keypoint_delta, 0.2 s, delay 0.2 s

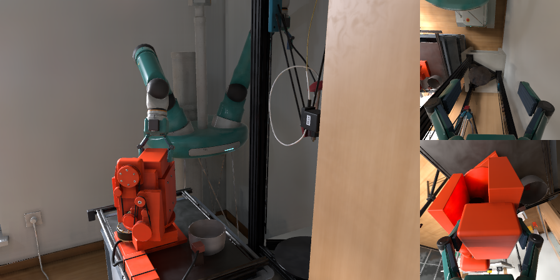R -183 403 1102, -4 93 -37, 100 0 -10, 80. L 284 92 1550, 0 100 0, 90 0 43, 96. Camera 1335, -1 29 96, 100 2 0

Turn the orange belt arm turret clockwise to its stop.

R527500486490501532457501482 L500500500
